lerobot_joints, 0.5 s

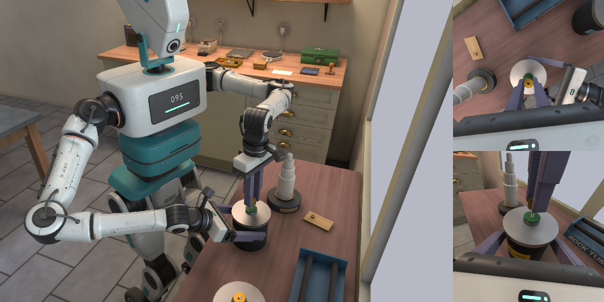R joints 49 50 -74 109 -92 24 -30, 469 -11 70, 31 83 -47, 94 -35 0, 109. L joints 90 8 -81 80 -91 99 71, 471 -11 167, 0 0 -100, -1 -100 0, 24. Torso joints 350. Base. Camera 888 -587 779, -57 63 -53, 74 67 0
{"right_j1.pos": 49.3, "right_j2.pos": 49.8, "right_j3.pos": -74.4, "right_j4.pos": 109.2, "right_j5.pos": -92.5, "right_j6.pos": 23.9, "right_j7.pos": -30.4, "right_grip.pos": 85, "left_j1.pos": 90.3, "left_j2.pos": 8.0, "left_j3.pos": -80.9, "left_j4.pos": 79.9, "left_j5.pos": -91.2, "left_j6.pos": 99.0, "left_j7.pos": 71.5, "left_grip.pos": 19, "t1.pos": 349.7, "forward.pos": 0.0, "left.pos": 0.0, "turn_left.pos": 0.0}

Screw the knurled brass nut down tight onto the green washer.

{"right_j1.pos": 49.3, "right_j2.pos": 49.8, "right_j3.pos": -74.4, "right_j4.pos": 109.2, "right_j5.pos": -92.5, "right_j6.pos": 24.0, "right_j7.pos": -30.4, "right_grip.pos": 81, "left_j1.pos": 89.6, "left_j2.pos": 8.2, "left_j3.pos": -81.1, "left_j4.pos": 80.2, "left_j5.pos": -91.9, "left_j6.pos": 98.5, "left_j7.pos": 128.0, "left_grip.pos": 15, "t1.pos": 349.7, "forward.pos": 0.2, "left.pos": 0.1, "turn_left.pos": 0.0}
